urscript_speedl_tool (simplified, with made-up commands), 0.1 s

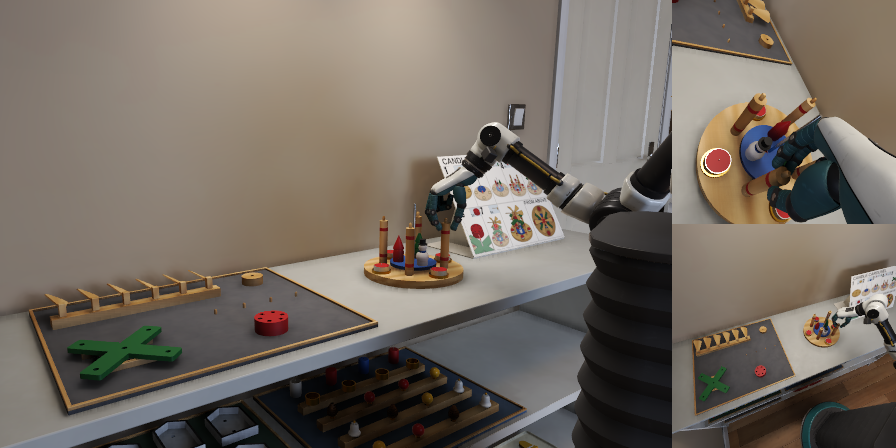R 261 257 1252, 1 100 -2, -98 1 20, 18, tips 14 30 125, 24 63 126, 6 63 125, -10 40 63, -22 39 57. Base. Camera 1205, 0 20 98, 100 0 0

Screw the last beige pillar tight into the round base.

speedl(in_tool([-0.003, 0.002, 0.007, 0.01, -0.01, -1.66]), a=5)
rq_move(255)
set_thumb([0.001, 0.010, 0.001])
set_index([0.001, -0.013, -0.002])
set_middle([0.000, -0.010, 0.001])
set_ring([0.000, 0.000, 0.000])
set_little([0.000, 0.000, 0.000])
set_base([0.000, 0.000, 0.00])
